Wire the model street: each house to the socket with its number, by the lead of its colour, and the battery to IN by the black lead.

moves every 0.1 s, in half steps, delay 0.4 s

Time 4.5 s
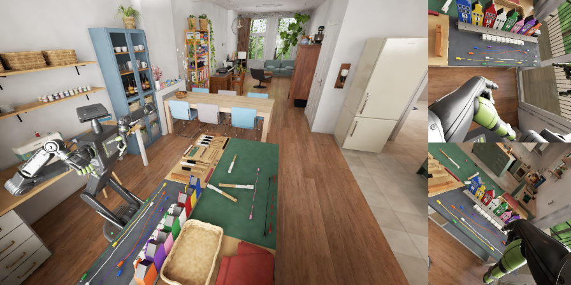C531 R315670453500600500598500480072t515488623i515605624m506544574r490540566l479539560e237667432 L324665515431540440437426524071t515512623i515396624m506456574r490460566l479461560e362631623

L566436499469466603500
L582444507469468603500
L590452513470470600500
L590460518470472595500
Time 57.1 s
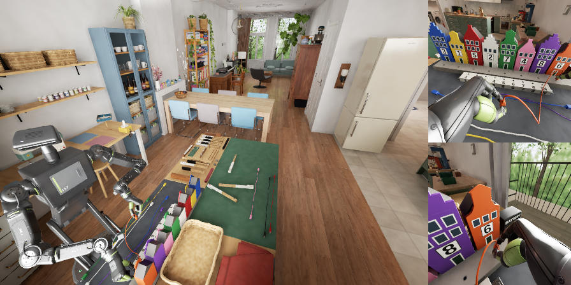C531 R397756364560579513529494404001t516535623i516558625m507545563r490543556l478542551e285719369 L372747440507579439401500488001t515464624i516441626m507455563r490457556l478458551e345722542

R494518499t500521492i504480491
R496518498t500523491i504477490
Rt501524490i501476489
R499504498500502503500i498476488
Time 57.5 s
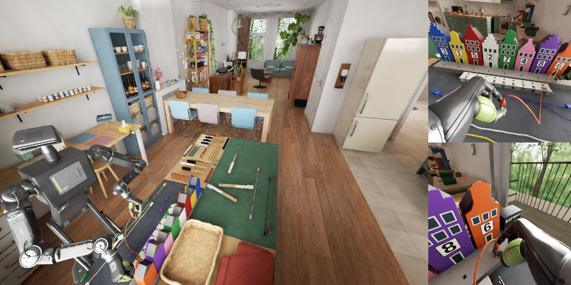C531 R397757364560579513529493405001t516536623i516558625m507545563r490543556l478542551e285720370 L372747440507579439401500488001t515464624i516441626m507455563r490457556l478458551e345722542

R500498497
R499496498
hold
hold
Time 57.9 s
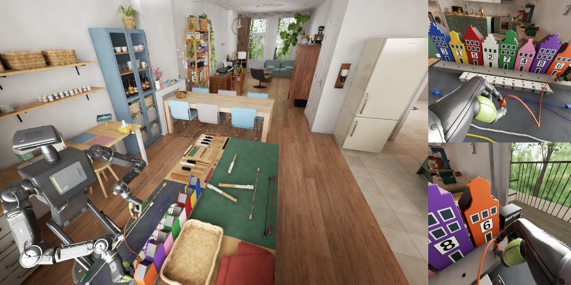C531 R396758364560579513529493405000t515537623i518559625m507545563r490543556l478542551e284720370 L372747440507579439401500488001t515464624i516441626m507455563r490457556l478458551e345722542

Rt502512496i502487495
Rt501500500i500499500
Rt500498500i500502500
Rt500497500i500504500
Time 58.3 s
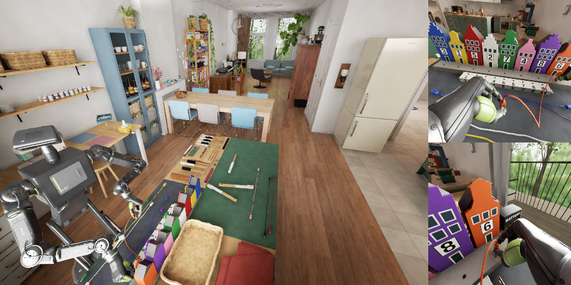C531 R397758364559580512528494404000t514537623i516558625m507545563r490543556l478542551e285720370 L372747440507579439401500488001t515464624i516441626m507455563r490457556l478458551e345722542

hold
Ri500501500
hold
R497496502
R494490502
R487484500t500498500i499501500m500499503r500498502l500499502
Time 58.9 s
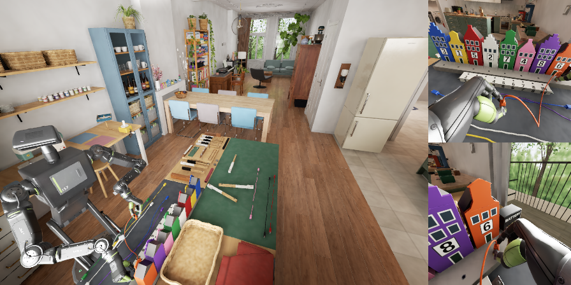C531 R397758364559580512528494404006t514533623i516562625m507545563r490543556l478542551e285720370 L372747440507579439401500488001t515464624i516441626m507455563r490457556l478458551e345722542

R478472497t500497501r500499504l501497503 L498496501t502491498i501510497
R465460494i499501500r500499503l501498505e474490470 L498492501
R454450493500498500500m500497505r500499506 L499486498500498500500
R445446492500494500500t501499500m500499508l500500503 L502482496500494500500
R441452493503490500500r500499505 L513482490500486500500t502492497i501508497
